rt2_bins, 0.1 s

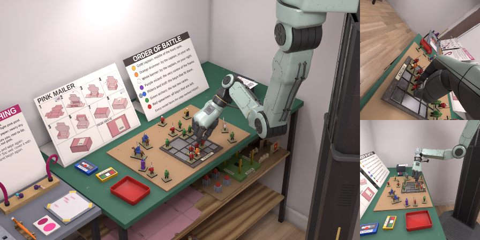R 376 -324 56, 20 -8 -98, 67 74 8, 3, tips 19 40 149, 21 71 150, 8 54 76, -13 52 68. Base. Camera 287 1518 1370, 8 -83 -55, -100 -9 -1

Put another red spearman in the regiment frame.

0 128 128 130 128 128 128 246 128 128 128 128 128 128 128 128 128 128 128 128 128 128 128
